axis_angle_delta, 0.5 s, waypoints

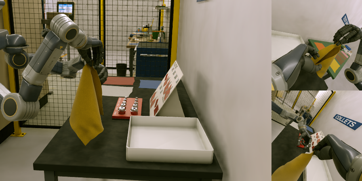R 542 -135 359, 12 41 -91, 25 87 42, 0, tips 14 44 123, 22 50 126, 5 48 126, -12 47 122, -28 49 110. L 523 -41 270, -26 -91 -33, -96 28 0, 26, tips 15 -26 124, 23 -67 125, 6 -68 125, -10 -40 66, -21 -39 60. Base. Camera 771 -1197 554, -5 96 -27, 100 6 2

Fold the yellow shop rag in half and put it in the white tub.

right position: 0.0 0.0 -0.1; rotation: -0.02 0.04 1.00 2.0; thumb: 0.7 3.5 -2.1; index: -0.4 -2.3 -1.2; middle: 0.0 -1.2 -0.7; ring: 0.0 0.0 0.0; little: 0.0 0.0 0.0
left position: 0.1 -0.2 0.5; rotation: 0.13 0.04 -0.99 3.1; gripper: 2.6; thumb: 0.0 0.0 0.0; index: 0.0 0.0 0.0; middle: 0.0 0.0 0.0; ring: 0.0 0.0 0.0; little: 0.0 0.0 -0.1
base: 0.0 0.0 0.0
